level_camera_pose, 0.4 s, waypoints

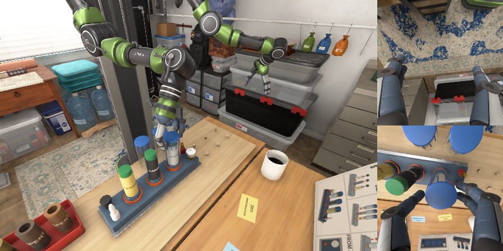R -60 368 430, 0 100 1, 50 -1 86, 60, tips 0 -39 145, 12 38 147, -12 38 147. L 389 413 941, 0 100 0, -55 0 84, 126, tips 0 75 145, 12 -74 147, -12 -74 147. Base. Camera 1383, 0 59 81, 100 1 0
R485592358500600501550499586060t500500500i500500500m500500500 L597603485500600500445500584126t500500500i500500500m500500500 B500500500

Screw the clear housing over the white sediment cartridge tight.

R485592358500600500464500593061m500501500
